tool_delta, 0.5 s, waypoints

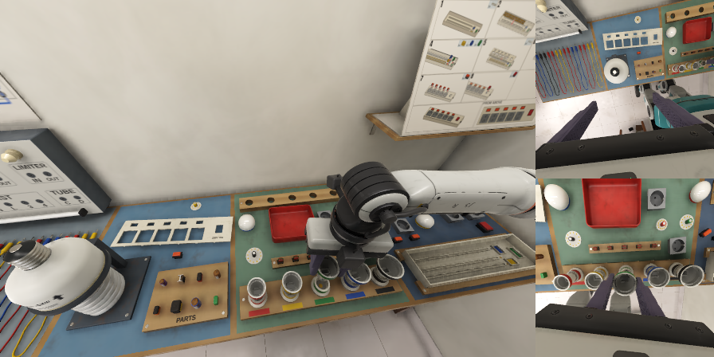R 133 431 163, 0 100 1, 100 0 -5, 48. L -368 100 79, 0 100 0, 99 0 10, 128. Base. Head -6 43. Camera 549, 0 68 73, 100 0 0

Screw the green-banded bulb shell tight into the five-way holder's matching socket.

R493504510500498500490 L500499500500500500500 B500500500
